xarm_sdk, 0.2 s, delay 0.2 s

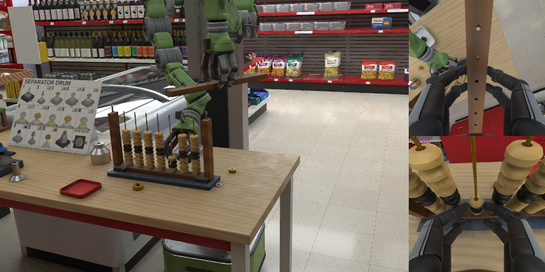R 588 87 863, 76 -5 -65, -7 -100 0, 23, tips 18 -20 146, 18 19 146, -18 20 146, -18 -20 146. L 586 247 1120, 0 0 -100, 56 83 0, 28, tips 18 22 146, 18 -22 146, -18 -22 146, -18 22 146. Base. Camera 1817 651 1372, -89 -33 -31, -34 94 -5
right.set_servo_cartesian([587.6, 87.1, 863.5, -179.6, -49.8, -4.5])
right.set_gripper_position(158)
right.move_thumb(18.4, -20.5, 146.4)
right.move_index(18.4, 19.0, 146.3)
right.move_middle(-18.4, 20.2, 146.3)
right.move_ring(-18.4, -20.1, 146.5)
left.set_servo_cartesian([585.6, 246.7, 1120.3, -180.0, 0.0, 145.8])
left.set_gripper_position(186)
left.move_thumb(18.5, 21.6, 146.1)
left.move_index(18.4, -22.0, 146.3)
left.move_middle(-18.4, -22.0, 146.0)
left.move_ring(-18.4, 21.7, 145.8)
base.move(0.0, 0.0, 0.0)

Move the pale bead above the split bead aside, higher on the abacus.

right.set_servo_cartesian([589.0, 87.1, 863.6, -179.8, -49.8, -3.9])
right.set_gripper_position(130)
right.move_thumb(18.4, -17.0, 146.4)
right.move_index(18.4, 16.2, 146.3)
right.move_middle(-18.4, 17.2, 146.2)
right.move_ring(-18.4, -16.1, 146.5)
left.set_servo_cartesian([585.1, 246.6, 1120.8, -180.0, 0.1, 146.0])
left.set_gripper_position(85)
left.move_thumb(18.5, -1.8, 135.9)
left.move_index(18.4, 10.6, 130.6)
left.move_middle(-18.4, 9.5, 131.5)
left.move_ring(-18.4, -9.0, 131.3)
base.move(-0.1, 0.0, 0.0)
